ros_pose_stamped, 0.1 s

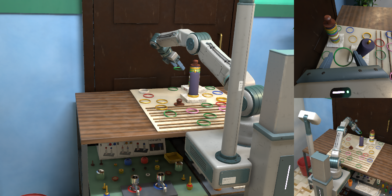R 770 52 192, 22 -68 -70, -95 -30 -1, 65. Base. Camera -997 682 599, 92 -23 -31, -23 -97 3
pose: {position: {x: 0.7704, y: 0.0517, z: 0.1923}, orientation: {x: 0.744, y: -0.546, z: 0.314, w: 0.223}}
gripper: {position: 0.0652}
base: {forward: 0.0000, left: 0.0000, turn_left: 0.000}

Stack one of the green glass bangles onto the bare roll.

pose: {position: {x: 0.7285, y: 0.0148, z: 0.2134}, orientation: {x: 0.674, y: -0.630, z: 0.284, w: 0.260}}
gripper: {position: 0.0574}
